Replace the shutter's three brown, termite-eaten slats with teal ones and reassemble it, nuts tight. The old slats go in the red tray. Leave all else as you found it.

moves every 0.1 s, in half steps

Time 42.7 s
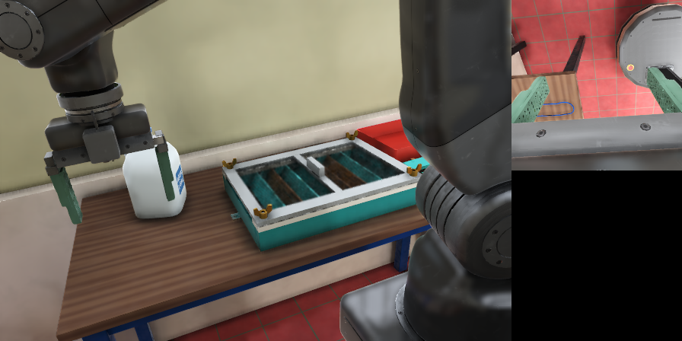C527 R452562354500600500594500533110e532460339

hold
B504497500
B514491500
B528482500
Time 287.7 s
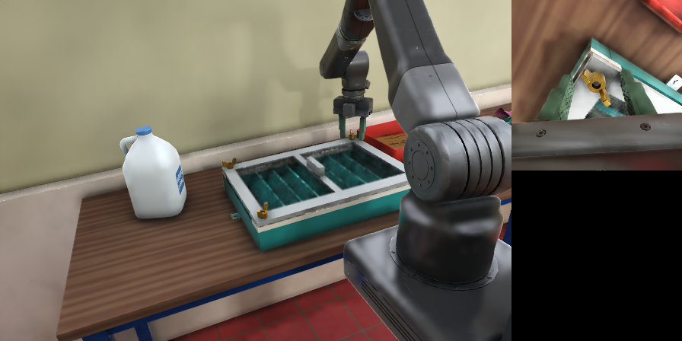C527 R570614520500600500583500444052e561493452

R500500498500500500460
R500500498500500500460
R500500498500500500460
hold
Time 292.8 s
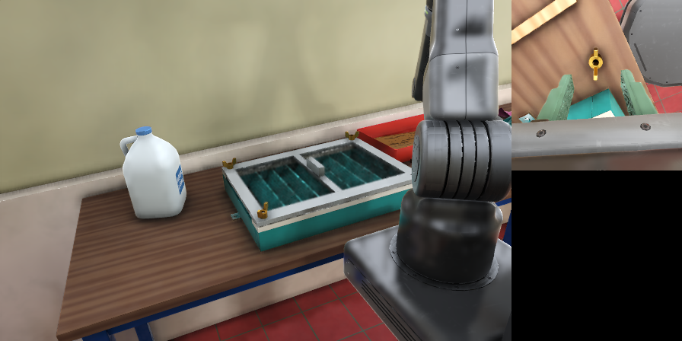C527 R612621453500600500493500400052e589475431

R500528500
hold
R500500500500500500500
hold
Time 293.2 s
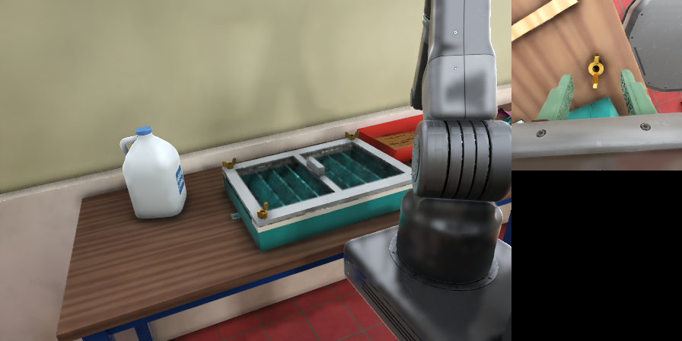C527 R613624453500600500496500400052e590478434

R500504498
R500520498500502500500
R500538500500504500500
R500546502
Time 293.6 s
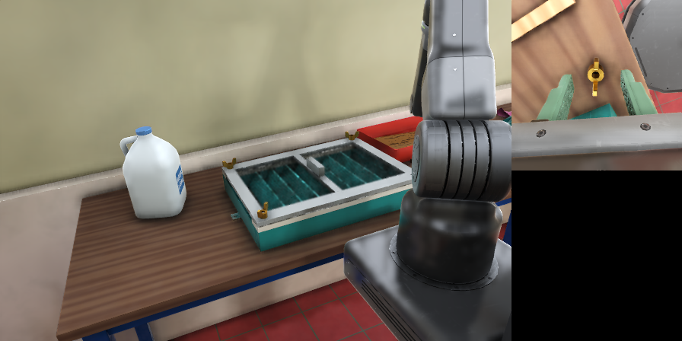C527 R613630453500600500494500400052e591481438

R500542500
R500524500
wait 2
R500500498500500500460
R500500498500500500460
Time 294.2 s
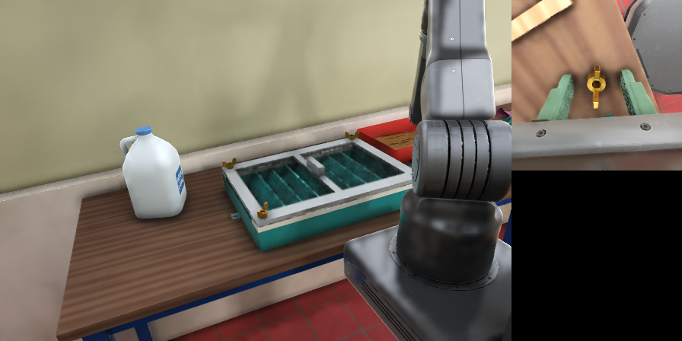C527 R613634453500600500494500400052e593486443

R500502500500500500460
hold
R498500500500500500461
R498500498
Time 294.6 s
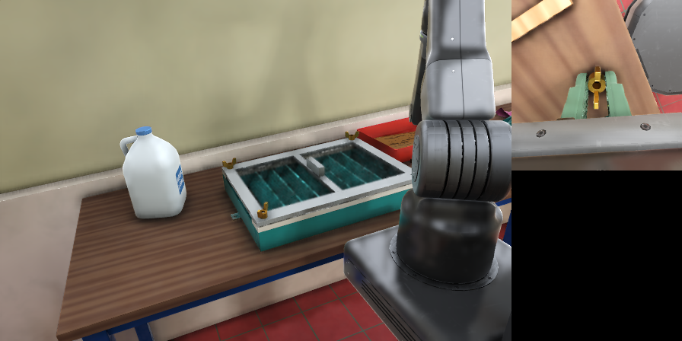C527 R613634453500600500494500400018e593486443

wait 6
R500500500
hold
hold
R500482500500482500500
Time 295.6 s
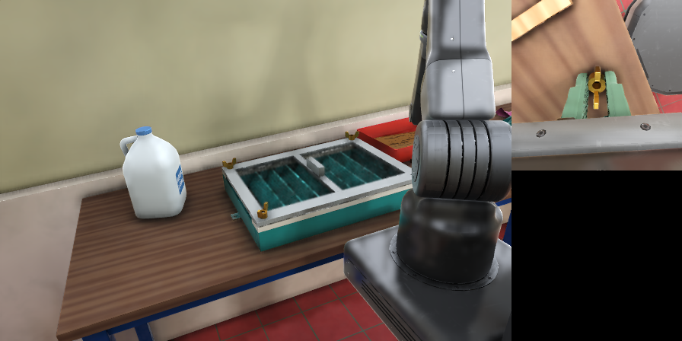C527 R613634453500600500494500400018e593486443

R500464500500458500500
R498456498500432500500
R498456498500412500500
R500456500500402500500
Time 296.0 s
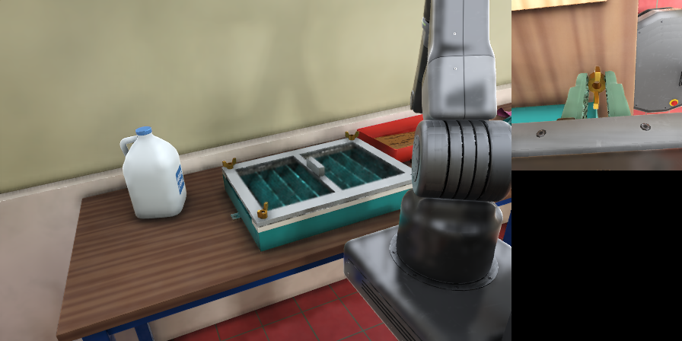C527 R613625453500600500541500409018e590479435

R500456500500400500500
R500456500500400500500
R498456500500400500500
R496460500500400500500
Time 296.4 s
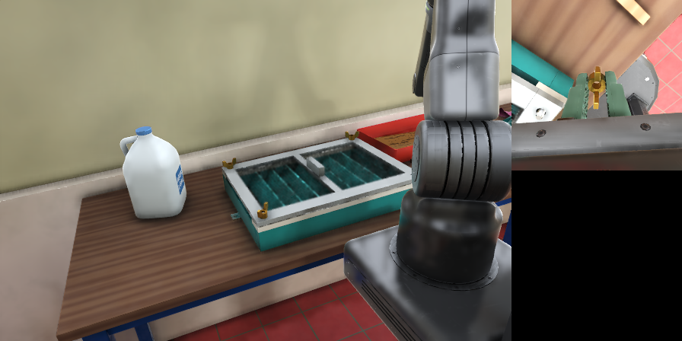C527 R613615453500600501593500462018e588472426

R492464499500400500500
R484474499500400500500
R472484500500400498500
R462492499500400498500
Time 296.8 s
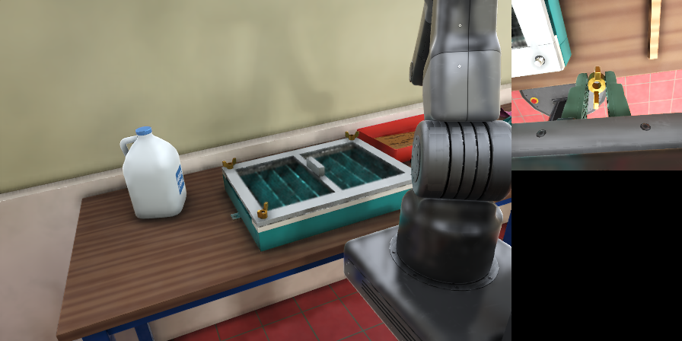C527 R609609453500600500593500537018e584468420

R458498501500400500500
R456502501500402500500
R454502501500402500500
R454500499500400500500
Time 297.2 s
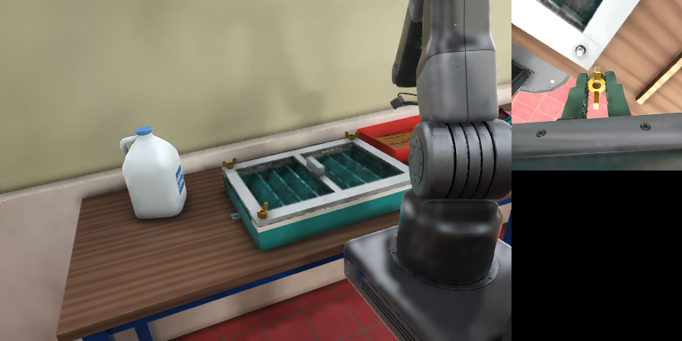C527 R599609453500600500543500590018e578467419

R458502499500402500500
R470510500500412502500
R482518501500426502500
R494514500500456500500
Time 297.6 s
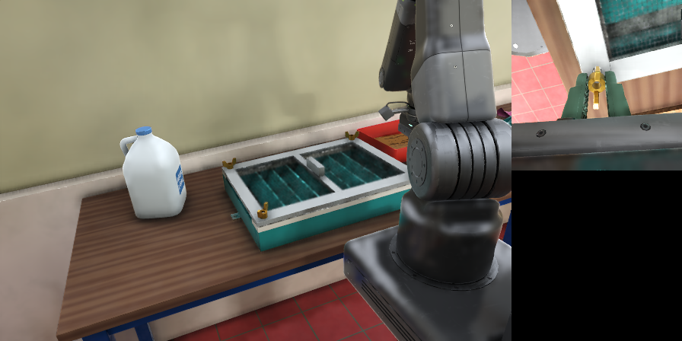C527 R593611453500600500478500597018e575468421

R498504500
hold
R500500500500500500500
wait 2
R500502498
